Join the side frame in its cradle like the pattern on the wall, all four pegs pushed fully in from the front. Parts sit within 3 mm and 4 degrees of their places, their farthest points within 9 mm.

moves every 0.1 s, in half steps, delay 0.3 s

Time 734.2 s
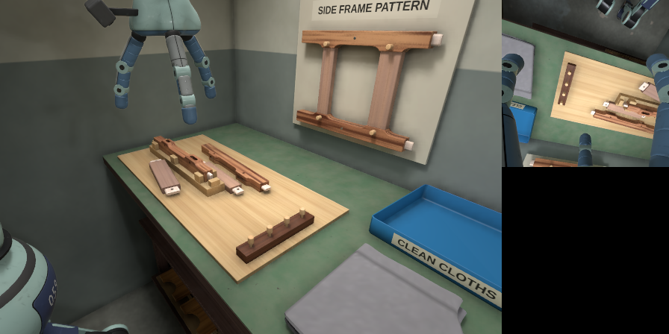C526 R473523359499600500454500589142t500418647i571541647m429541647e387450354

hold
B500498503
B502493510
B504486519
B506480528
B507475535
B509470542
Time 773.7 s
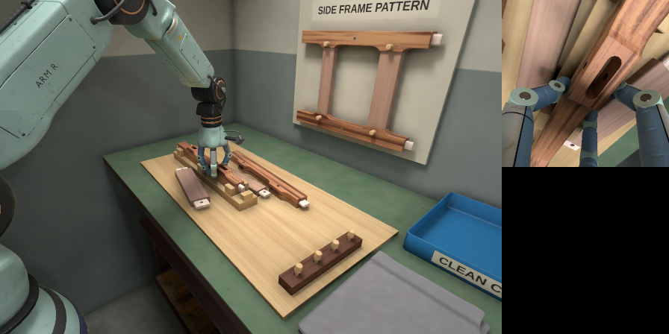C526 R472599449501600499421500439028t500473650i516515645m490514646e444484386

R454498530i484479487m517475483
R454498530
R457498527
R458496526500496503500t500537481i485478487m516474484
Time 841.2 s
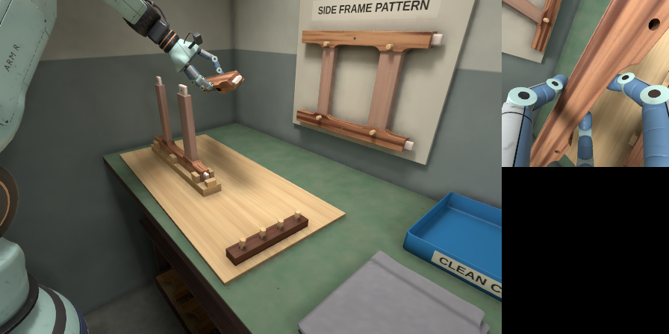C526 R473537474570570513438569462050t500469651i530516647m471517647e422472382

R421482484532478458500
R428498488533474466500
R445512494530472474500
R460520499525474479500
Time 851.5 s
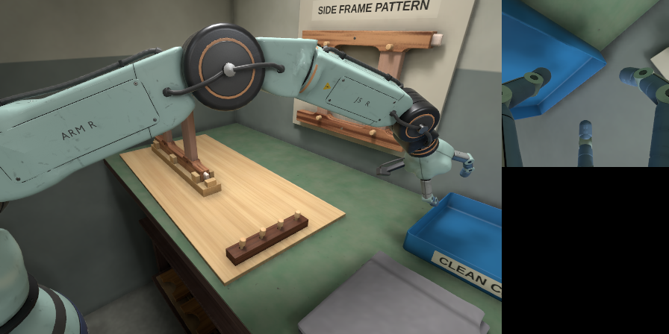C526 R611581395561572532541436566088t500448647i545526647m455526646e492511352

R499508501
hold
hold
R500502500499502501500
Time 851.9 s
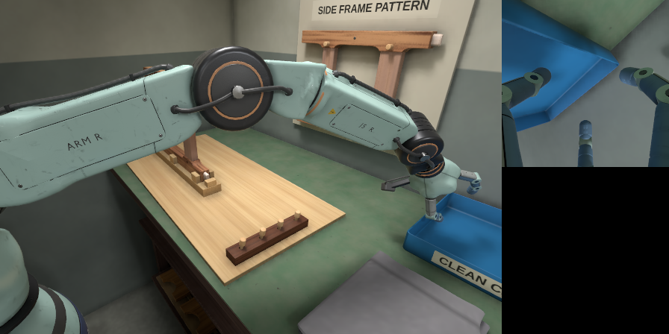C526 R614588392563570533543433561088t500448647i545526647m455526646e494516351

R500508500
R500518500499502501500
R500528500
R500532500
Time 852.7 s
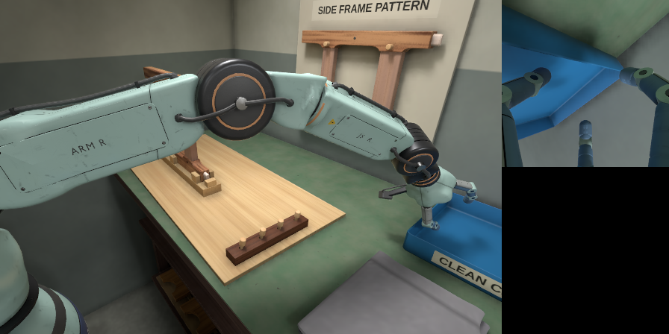C526 R613595392563571531544434561088t500448647i545526647m455526646e495520351

R484504515
R483500517
R483500517
R480500519
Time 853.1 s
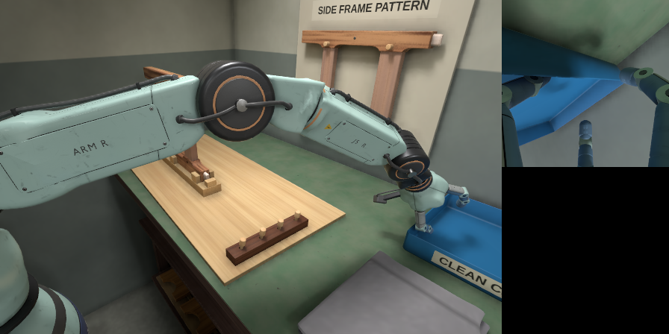C526 R612598394563571531544434561088t500448647i545526647m455526646e495520353

R478500523
R478500523
R478500521
R478500521
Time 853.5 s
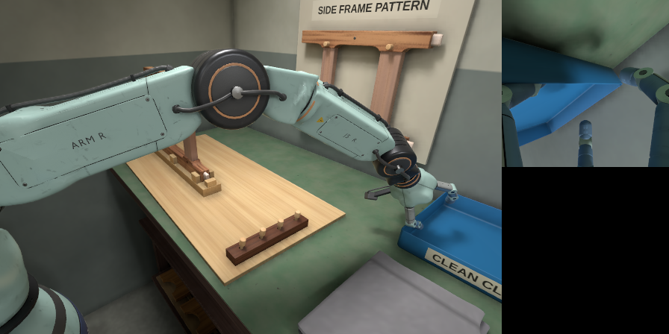C526 R607598399563571531544434561088t500448647i545526647m455526646e493517355

R477500522
R478500521
R478500521
R481500521
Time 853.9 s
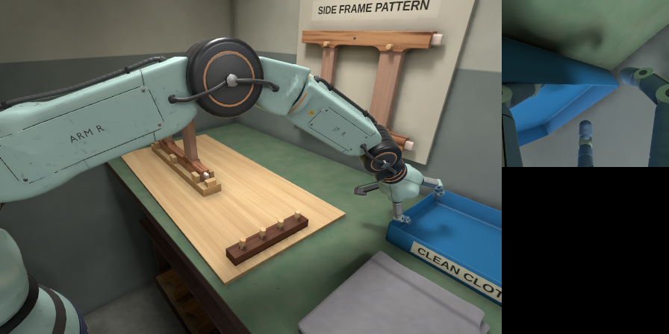C526 R603598403563571531544434561088t500448647i545526647m455526646e491514358

R483500517
R487500512t500500499
R490500510
R494500506
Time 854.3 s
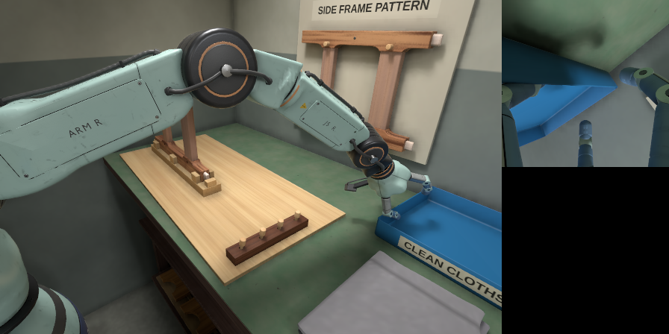C526 R598598408563571531544434562088t500448647i545526647m455526646e489511360

hold
Rt500499500
hold
R500498500t500506501i495497500m505497500
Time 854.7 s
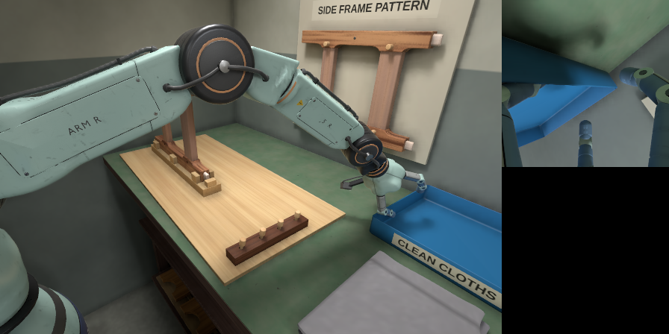C526 R597598410563571531544434561088t500448646i545526647m455526646e488510361

R503494497t500512501i489494500m510494500
R506490494t500512500m510494500
R507480493t500512500i489494500m510494500
R504470493t500512500i489494500m510494500
R500460497t500503499i496498499m503498499
R499458501t500510497i486492496m514492496
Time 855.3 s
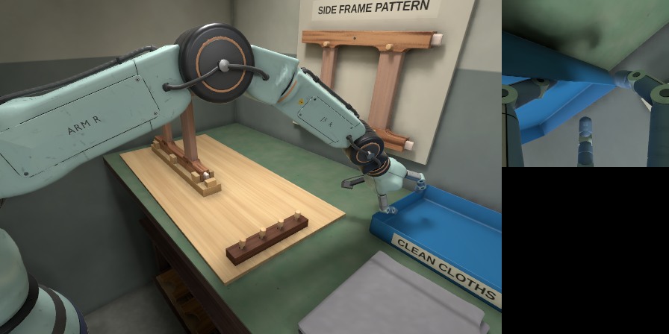C526 R597597409563571531544434561070t500458647i537521647m463522646e488510361

R499460501t500503499i497498499m503498499
R494466500499498501500t500512498i487492496m513493497
R475482496491492505500t500499502i503502502m498501502
R451498494481484512500t500504500i494497499m506496499
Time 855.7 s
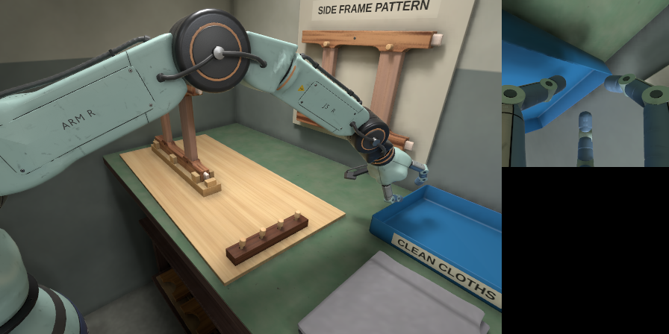C526 R598589409563571531544434561049t500467646i527516646m472517645e486505360

R428504491475476518500t500495502i506504503m494503503
R413506486471470522500m496502502
R401504483470466523500t500496501
R394506482468462525500
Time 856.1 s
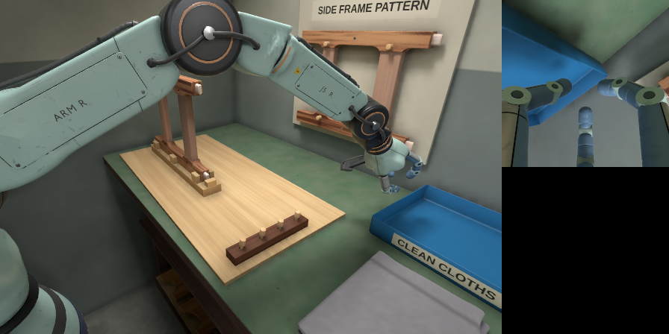C526 R592585408558576530543441568036t500473646i522513645m478513645e483499359

R393506480468462525500
R394506479470464523500i501500500
R393504477471462525500
R396504477474462525500
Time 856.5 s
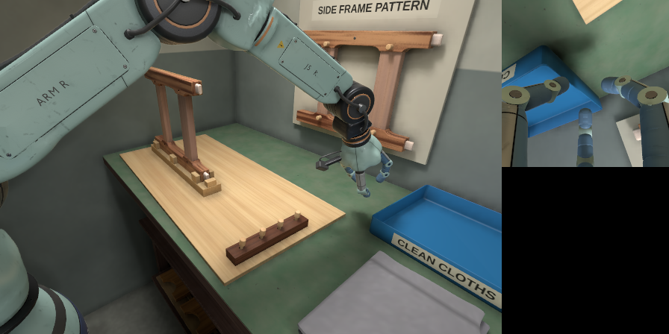C526 R570586405537590524530464588044t500470647i525515647m474515647e477489359

R402506478475464523500
R413510481478468521500
R430514484483474519500
R445516489487480515500
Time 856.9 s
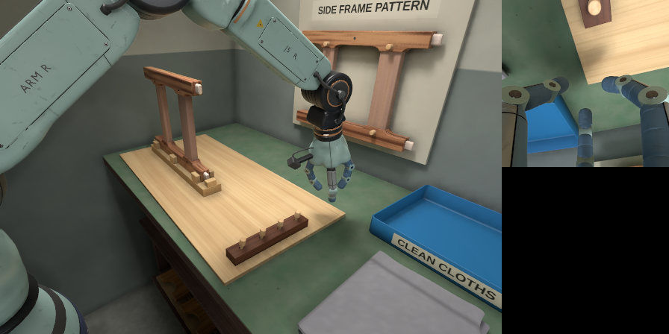C526 R547587400516598511508487599044t500470647i526515647m474515647e469482359

R469524494493488510500
R490530498
R500522500
hold
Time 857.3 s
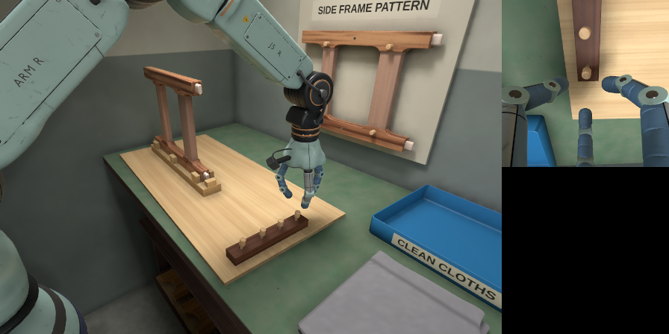C526 R530590396501600500489500599044t500470647i526515647m474515647e466479360

hold
hold
R503514500t500512500i489494500m511494500
R504528499
